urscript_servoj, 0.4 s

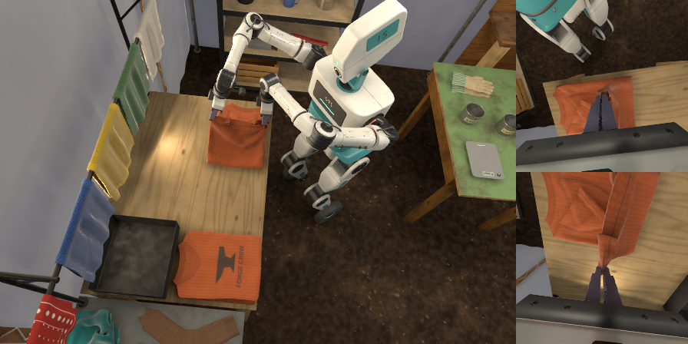R joints 120 42 -115 91 -84 83 -99, 551 -280 1022, 22 -15 -96, 58 81 0, 7. L joints 111 -12 -93 77 -68 88 -128, 359 -140 1018, 0 0 -100, 58 81 0, 3. Torso joints 348. Base. Camera 919 589 2304, -28 -36 -89, -85 52 6
servoj([2.0880, 0.7318, -2.0010, 1.5899, -1.4575, 1.4507, -1.7347]) # right
rq_move(242) # right
servoj([1.9452, -0.2040, -1.6207, 1.3472, -1.1856, 1.5333, -2.2298]) # left
rq_move(250) # left
set_torso([0.348])
set_base([0.000, 0.000, 0.0000])

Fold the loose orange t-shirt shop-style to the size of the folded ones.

servoj([2.0917, 0.7818, -2.0117, 1.6366, -1.4749, 1.4468, -1.7361]) # right
rq_move(241) # right
servoj([1.9398, -0.2414, -1.6216, 1.3354, -1.1890, 1.5198, -2.2053]) # left
rq_move(255) # left
set_base([0.000, 0.000, -0.0006])
